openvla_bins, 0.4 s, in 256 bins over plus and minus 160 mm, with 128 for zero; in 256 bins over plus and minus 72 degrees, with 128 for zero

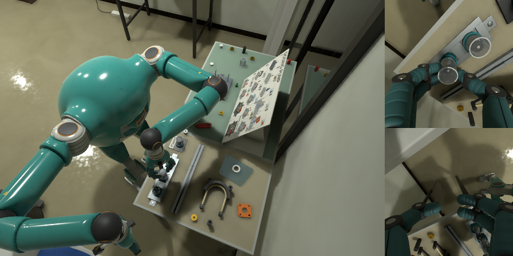R -208 363 771, 1 51 86, -67 -64 38, 24, tips 0 -21 130, 12 20 131, -12 20 131. L -120 176 928, 5 60 80, 92 -34 20, 23, tips 0 20 145, 12 -20 146, -12 -19 146. Base. Camera 965, 0 -51 -86

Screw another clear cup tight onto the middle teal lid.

128 128 128 128 128 128 48 128 128 128 128 128 128 128 128 128 128 130 132 125 129 127 16 128 128 128 128 128 128 128 128 128 128 128 128
